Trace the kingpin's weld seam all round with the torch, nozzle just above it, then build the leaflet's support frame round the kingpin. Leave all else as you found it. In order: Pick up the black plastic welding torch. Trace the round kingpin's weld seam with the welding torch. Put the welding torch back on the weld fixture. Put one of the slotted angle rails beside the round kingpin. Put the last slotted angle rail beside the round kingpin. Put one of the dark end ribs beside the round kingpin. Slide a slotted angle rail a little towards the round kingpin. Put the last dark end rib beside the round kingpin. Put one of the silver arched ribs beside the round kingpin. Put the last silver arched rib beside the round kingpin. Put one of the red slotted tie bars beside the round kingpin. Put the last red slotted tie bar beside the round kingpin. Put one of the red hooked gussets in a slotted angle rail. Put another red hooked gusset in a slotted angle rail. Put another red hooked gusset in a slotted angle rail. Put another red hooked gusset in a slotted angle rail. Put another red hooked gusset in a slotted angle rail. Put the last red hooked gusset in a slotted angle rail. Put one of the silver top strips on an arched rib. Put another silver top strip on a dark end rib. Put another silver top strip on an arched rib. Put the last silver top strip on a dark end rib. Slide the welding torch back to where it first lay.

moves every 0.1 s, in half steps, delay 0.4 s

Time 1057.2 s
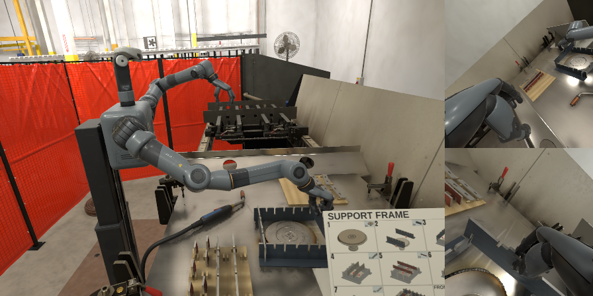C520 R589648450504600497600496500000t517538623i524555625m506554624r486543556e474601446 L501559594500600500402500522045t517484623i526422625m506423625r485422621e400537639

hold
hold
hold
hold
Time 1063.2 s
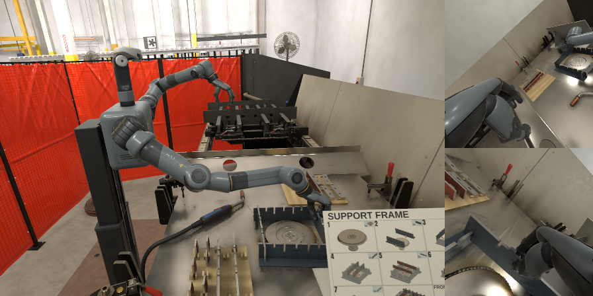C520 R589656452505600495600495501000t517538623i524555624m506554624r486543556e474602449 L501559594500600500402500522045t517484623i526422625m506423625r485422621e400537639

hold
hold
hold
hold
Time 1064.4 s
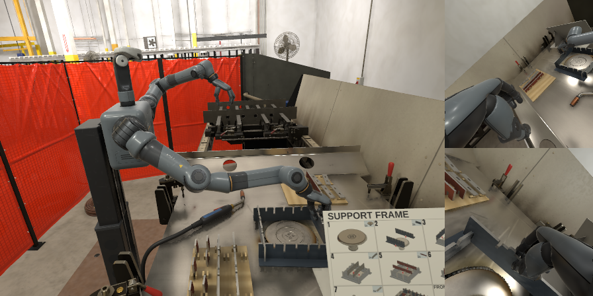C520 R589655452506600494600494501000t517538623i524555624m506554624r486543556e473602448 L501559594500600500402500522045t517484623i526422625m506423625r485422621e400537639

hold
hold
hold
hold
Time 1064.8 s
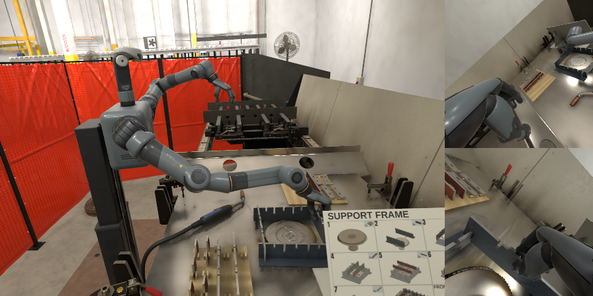C520 R589655452506600494600494501000t516538623i524555624m506554624r486543556e473602448 L501559594500600500402500522045t517484623i526422625m506423625r485422621e400537639

hold
hold
hold
hold
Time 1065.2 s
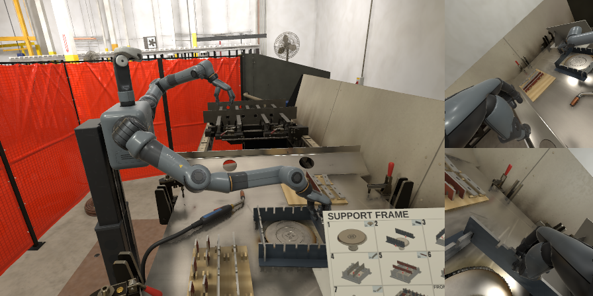C520 R589655452506600494600494501000t516538623i524555624m506554624r486543556e473602448 L501559594500600500402500522045t517484623i526422625m506423625r485422621e400537639

hold
hold
hold
hold
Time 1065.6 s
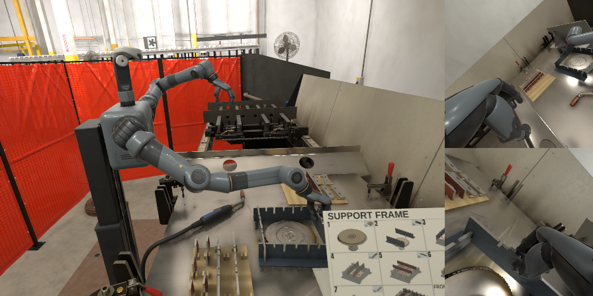C520 R589655452506600494600494501000t516538623i524555624m506554624r486543556e473602448 L501559594500600500402500522045t517484623i526422625m506423625r485422621e400537639

hold
hold
hold
hold
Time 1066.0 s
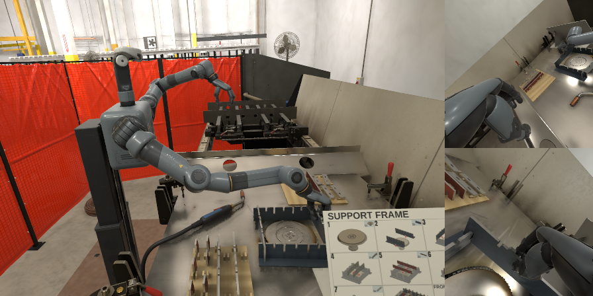C520 R589655452506600494600494501000t516538623i524555624m506554624r486543556e473602448 L501559594500600500402500522045t517484623i526422625m506423625r485422621e400537639

hold
hold
hold
hold
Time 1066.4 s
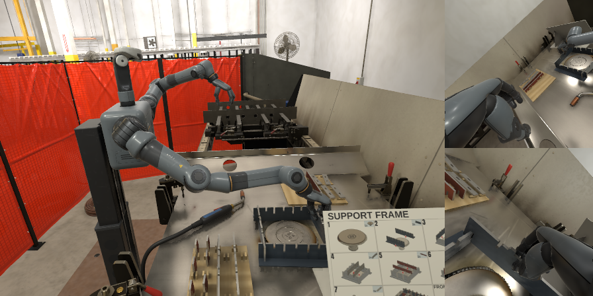C520 R589655452506600494600494501000t516538623i524555624m506554624r486543556e473602448 L501559594500600500402500522045t517484623i526422625m506423625r485422621e400537639

hold
hold
hold
hold
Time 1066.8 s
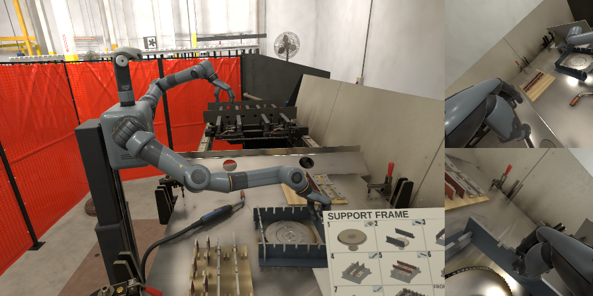C520 R589655452506600494600494501000t516538623i524555624m506554624r486543556e473602448 L501559594500600500402500522045t517484623i526422625m506423625r485422621e400537639

R497494503
R497496503
R498494504t504526489
R497492505
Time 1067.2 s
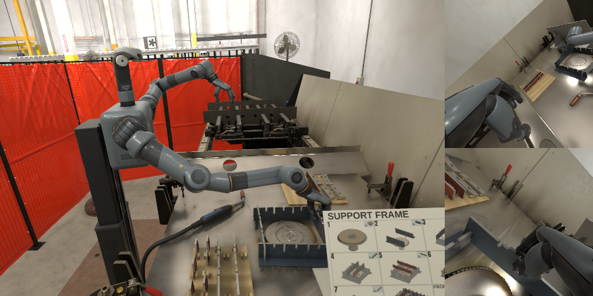C520 R589655452506600494600494501000t516538623i524555624m506554624r486543556e473602448 L501559594500600500402500522045t517484623i526422625m506423625r485422621e400537639

R497492505
hold
R497494503
R497494503
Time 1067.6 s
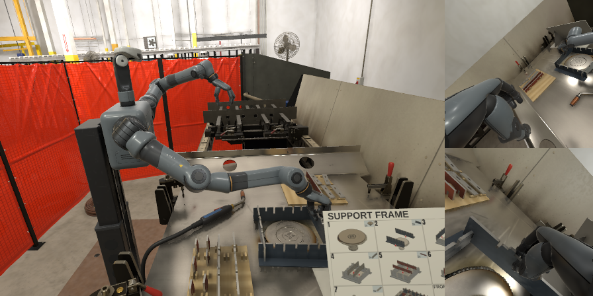C520 R589656452506600494600494501000t516538623i524555624m506554624r486543556e473602449 L501559594500600500402500522045t517484623i526422625m506423625r485422621e400537639

R497496503
R497496503
R497496503
hold
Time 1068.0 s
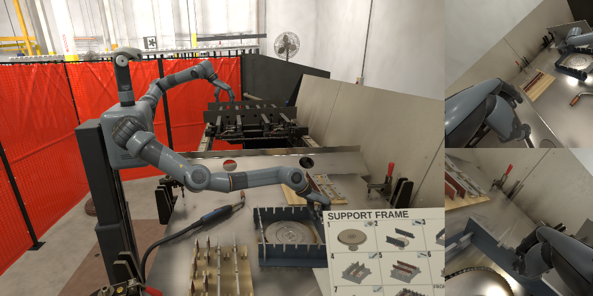C520 R589656453506600494600494501000t517538623i524555624m506554624r486543556e473603449 L501559594500600500402500522045t517484623i526422625m506423625r485422621e400537639

R497492503
hold
hold
hold
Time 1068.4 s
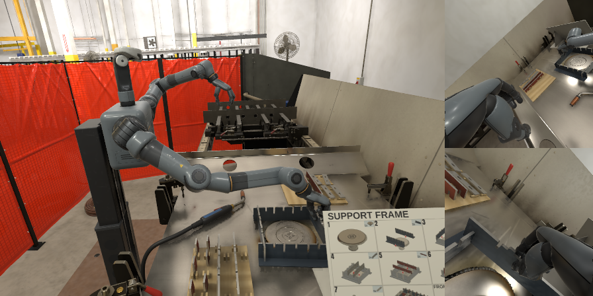C520 R589657453506600494600494501000t517538623i524555624m506554624r486543556e473603449 L501559594500600500402500522045t517484623i526422625m506423625r485422621e400537639

hold
R497490503
hold
hold
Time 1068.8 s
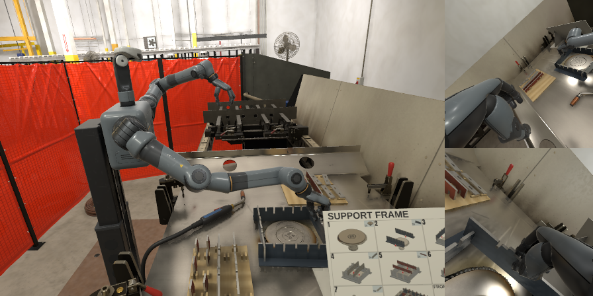C520 R589657453506600494600494501000t517538623i524555624m506554624r486543556e473603449 L501559594500600500402500522045t517484623i526422625m506423625r485422621e400537639

hold
hold
hold
hold
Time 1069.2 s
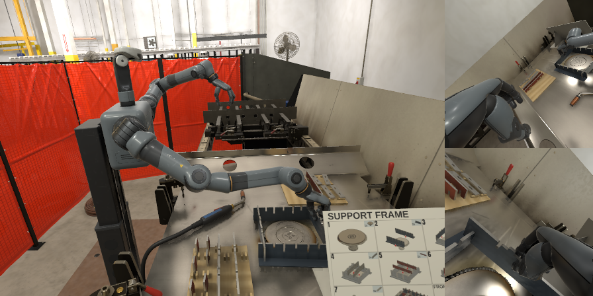C520 R589657453506600494600494501000t517538623i524555624m506554624r486543556e473603449 L501559594500600500402500522045t517484623i526422625m506423625r485422621e400537639

hold
hold
hold
hold
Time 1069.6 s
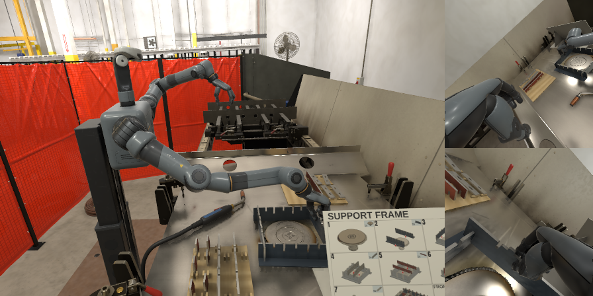C520 R589657453506600494600494501000t517538623i524555624m506554624r486543556e473603449 L501559594500600500402500522045t517484623i526422625m506423625r485422621e400537639

hold
hold
R496492498503500500500
R496492495504500499500
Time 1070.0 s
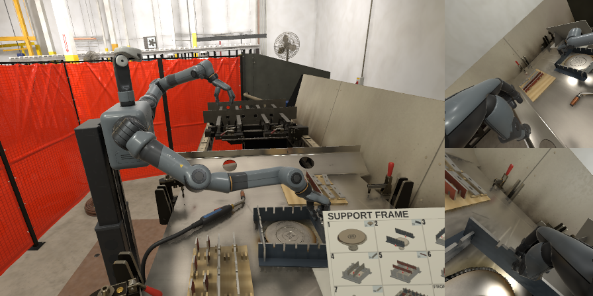C520 R589657453506600494600494501000t517538623i524555624m506554624r486543556e473603449 L501559594500600500402500522045t517484623i526422625m506423625r485422621e400537639

R497492490504500499500
R497492490504500499500
R497492490504500499500
R496494493504500499500
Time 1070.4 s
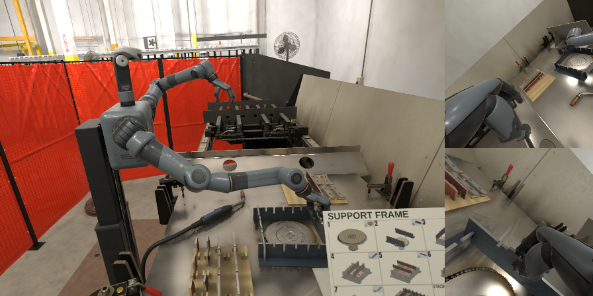C520 R589657453506600495600494501000t517538623i524555624m506554624r486543556e473603449 L501559594500600500402500522045t517484623i526422625m506423625r485422621e400537639

R496494493
R498496494
R498496494
R496496495
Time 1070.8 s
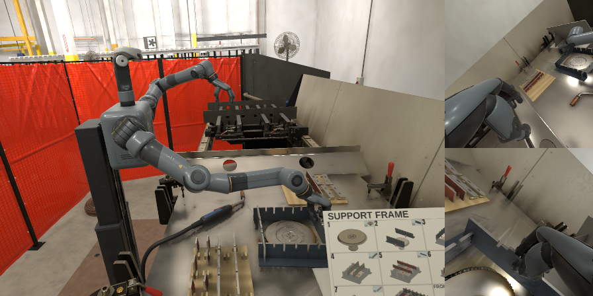C520 R589656452506600499600494501000t517538623i524555624m506554624r486543556e473603448 L501559594500600500402500522045t517484623i526422625m506423625r485422621e400537639

R496496495
R497498497
R497498497
R497498497
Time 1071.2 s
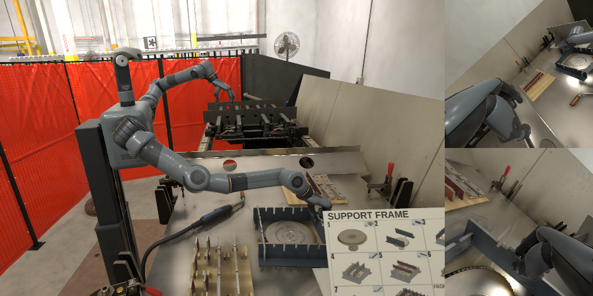C520 R589657451506600499600494501000t517538623i524555624m506554624r486543556e473603448 L501559594500600500402500522045t517484623i526422625m506423625r485422621e400537639

R497498497
R497498497
hold
hold
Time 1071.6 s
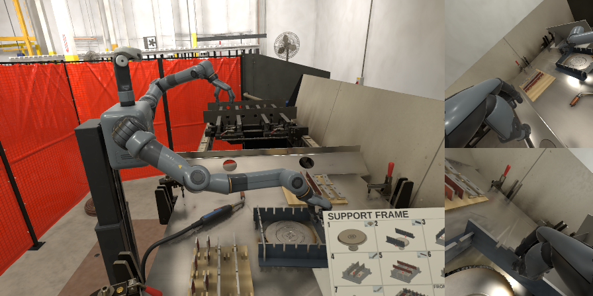C520 R589657450506600499600494501000t517538623i524555624m506554624r486543556e473603448 L501559594500600500402500522045t517484623i526422625m506423625r485422621e400537639

hold
R497492503500500500500
hold
hold
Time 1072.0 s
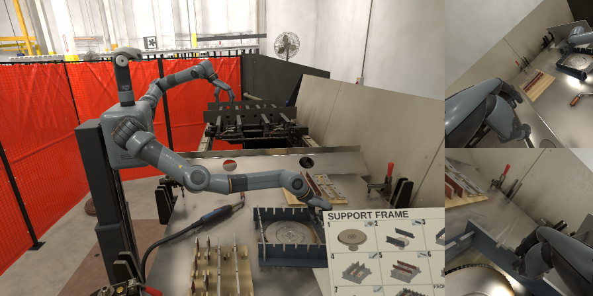C520 R589658449506600499600494501000t517538623i524555624m506554624r486543556e473603448 L501559594500600500402500522045t517484623i526422625m506423625r485422621e400537639

hold
hold
hold
hold
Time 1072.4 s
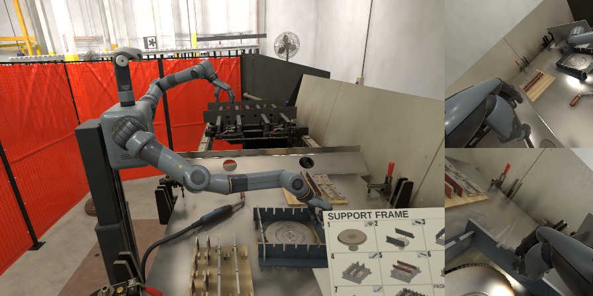C520 R589658449506600499600494501000t517538623i524555624m506554624r486543556e473602448 L501559594500600500402500522045t517484623i526422625m506423625r485422621e400537639

hold
hold
hold
hold
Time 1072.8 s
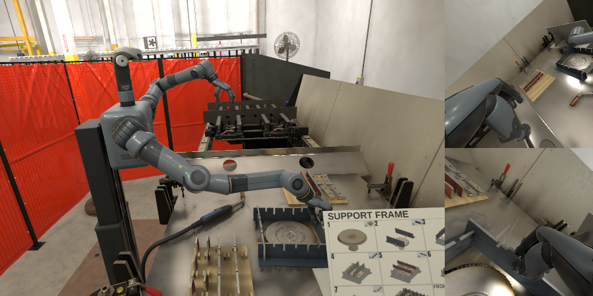C520 R589658449506600499600494501000t517538623i524555624m506554624r486543556e473602448 L501559594500600500402500522045t517484623i526422625m506423625r485422621e400537639

hold
hold
hold
hold
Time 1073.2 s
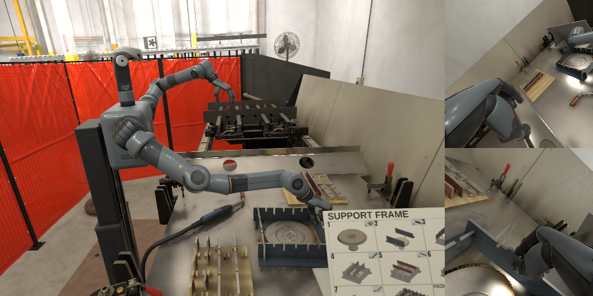C520 R589658450506600499600494501000t517538623i524555624m506554624r486543556e473603448 L501559594500600500402500522045t517484623i526422625m506423625r485422621e400537639

hold
hold
hold
hold
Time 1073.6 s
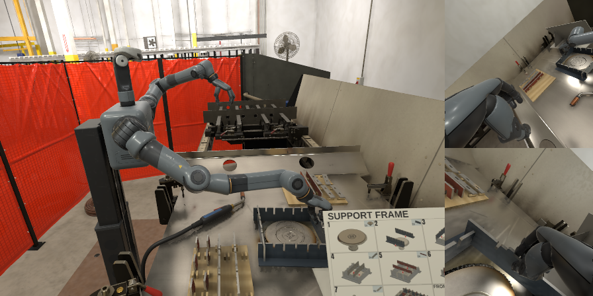C520 R589658450506600499600494501000t517538623i524555624m506554624r486543556e473603448 L501559594500600500402500522045t517484623i526422625m506423625r485422621e400537639

hold
hold
hold
hold
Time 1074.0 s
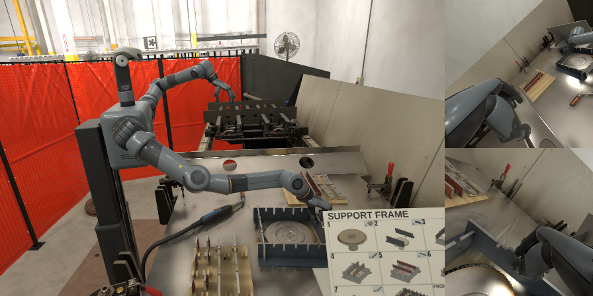C520 R589658450506600499600494501000t517538623i524555624m506554624r486543556e473603448 L501559594500600500402500522045t517484623i526422625m506423625r485422621e400537639

hold
hold
hold
hold
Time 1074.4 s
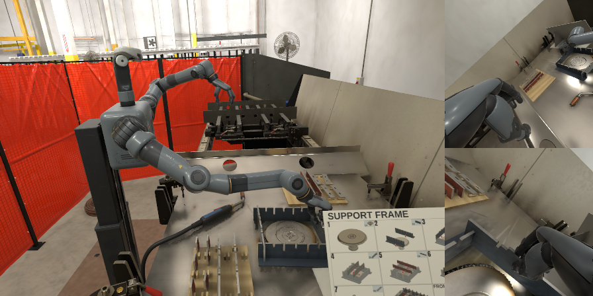C520 R589658450506600499600494501000t517538623i524555624m506554624r486543556e473603448 L501559594500600500402500522045t517484623i526422625m506423625r485422621e400537639

hold
hold
hold
hold
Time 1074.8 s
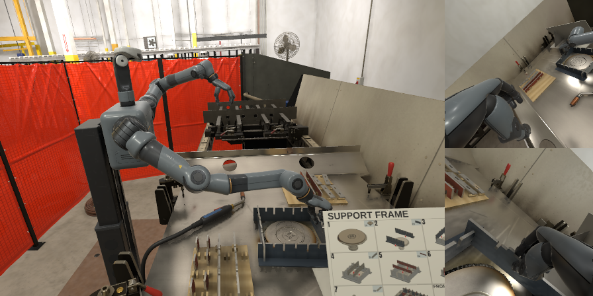C520 R589658450506600499600494501000t517538623i524555624m506554624r486543556e473603448 L501559594500600500402500522045t517484623i526422625m506423625r485422621e400537639

hold
hold
hold
hold
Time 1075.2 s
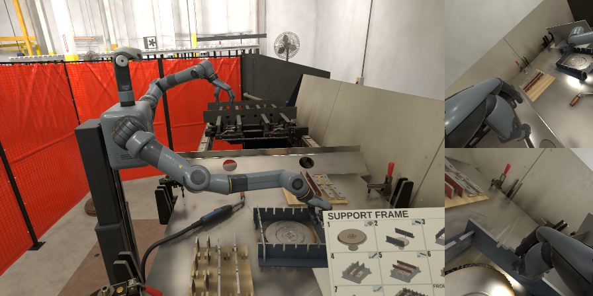C520 R589658450506600499600494501000t517538623i524555624m506554624r486543556e473603448 L501559594500600500402500522045t517484623i526422625m506423625r485422621e400537639

hold
hold
hold
hold
